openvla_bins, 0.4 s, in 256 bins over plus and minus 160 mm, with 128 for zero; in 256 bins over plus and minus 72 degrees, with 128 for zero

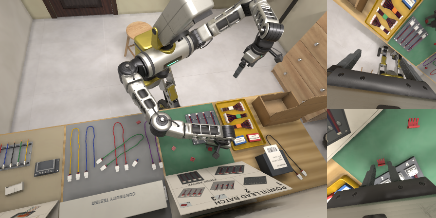R 257 202 925, -7 47 88, -98 -21 3, 34. L 385 -188 826, -8 47 88, -79 51 -34, 110. Base. Camera 914, 8 -47 -88

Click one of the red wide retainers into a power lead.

127 131 132 128 128 128 79 128 128 128 128 128 128 255 128 128 128
